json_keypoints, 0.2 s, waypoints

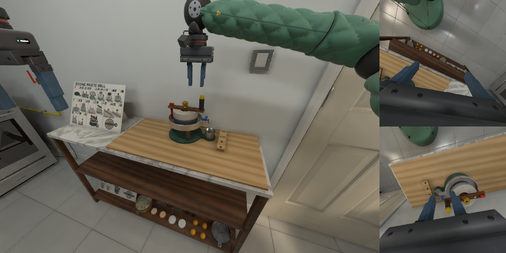R 662 16 341, 1 0 -100, 25 97 0, 36. L 375 347 354, 0 0 -100, 0 100 0, 110. Camera 148 9 447, 86 5 -51, 6 -100 0
{"right": {"points": [661.2, 15.7, 460.9, 655.1, -11.1, 340.8, 669.3, 43.0, 341.0]}, "left": {"points": [374.9, 346.9, 474.3, 374.8, 411.8, 354.2, 374.8, 281.8, 354.4]}}

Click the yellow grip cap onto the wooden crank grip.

{"right": {"points": [640.5, 21.4, 469.7, 633.7, -5.2, 349.6, 647.9, 48.9, 349.8]}, "left": {"points": [375.5, 346.8, 474.0, 375.4, 411.7, 353.9, 375.4, 281.7, 354.0]}}
